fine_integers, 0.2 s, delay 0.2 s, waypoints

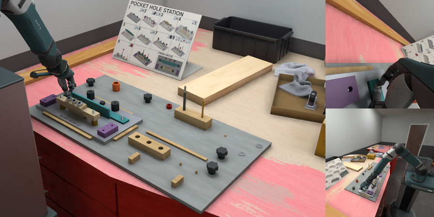R 282 -550 35, -15 -10 -98, 57 -82 -1, 8, tips 17 30 107, 18 63 108, 6 44 65. Base. Camera -866 302 779, 54 -68 -50, -78 -63 1
28219,-55002,3476,29404,9252,-2658,842,1736,3012,10673,1826,6267,10756,630,4443,6478,0,0,0

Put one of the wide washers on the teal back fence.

28218,-54998,3465,29333,9161,-2563,1006,1713,2807,10679,1809,6514,10761,630,4445,6469,45,-1,6
